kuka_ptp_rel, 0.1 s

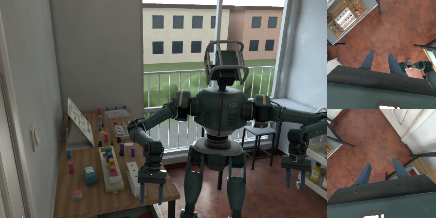R joints 72 39 -66 79 -117 79 32, 626 -248 161, 39 4 -92, 7 -100 -2, 60. L joints 95 71 -93 117 80 -83 27, 445 324 197, 26 5 -97, -32 -94 -13, 40. Torso joints 367. Base. Camera 1503 -15 853, -93 -20 -32, -21 98 1

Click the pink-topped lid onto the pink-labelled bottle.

R: PTP_REL {A1 -1.46, A2 3.43, A3 0.49, A4 1.95, A5 -0.15, A6 -0.11, A7 2.40}
L: PTP_REL {A1 0.03, A2 -0.03, A3 0.01, A4 0.05, A5 -0.01, A6 -0.05, A7 0.07}
